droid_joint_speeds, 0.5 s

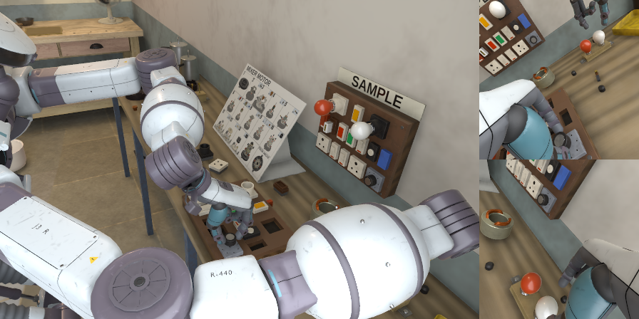R joints 127 63 -85 58 110 -66 -39, 869 -623 114, 0 1 -100, 87 50 1, 32, tips 21 21 153, 21 94 155, 9 54 93. L joints 133 -11 -92 96 62 -97 106, 579 -371 92, 0 0 -100, -100 -1 0, 12, tips 22 -35 153, 23 -79 155, 9 -55 79. Torso joints 296. Camera 314 -902 686, 39 74 -54, 90 -44 4

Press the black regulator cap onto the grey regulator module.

[0.00, 0.00, 0.00, 0.00, 0.00, 0.00, 0.00, 0.73, 0.000, 0.000, 0.000, 0.000, 0.000, 0.000, 0.000, 0.000, 0.000, -0.03, 0.00, -0.03, 0.00, -0.03, 0.01, 0.01, 1.00, 0.000, 0.000, 0.000, 0.000, 0.000, 0.000, 0.000, 0.000, 0.000, 0.000]
